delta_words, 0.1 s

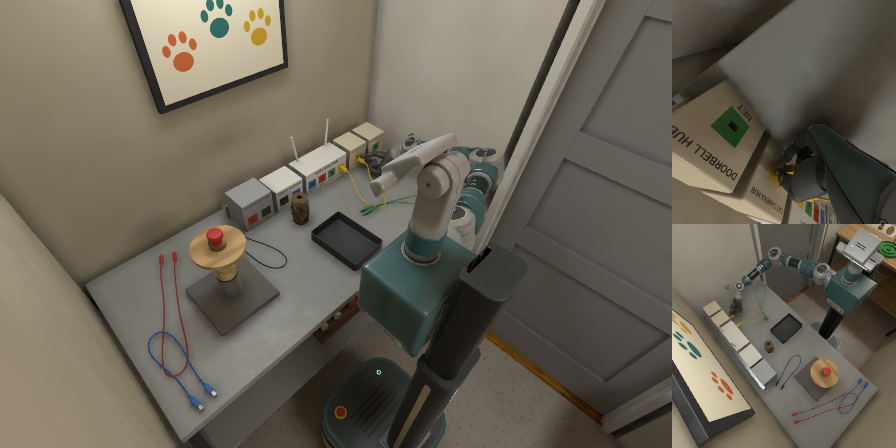R 130 914 1238, -94 0 34, -2 100 -5, 0, tips 9 40 122, 18 57 125, 6 43 67, -10 40 59, -22 41 53. Base. Camera 961, 2 73 69, 100 -2 0

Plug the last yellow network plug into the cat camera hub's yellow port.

R left 6 down 2 near 4 tipaway 0 open 10t508487502i497508500m499499505r500500506l501499506
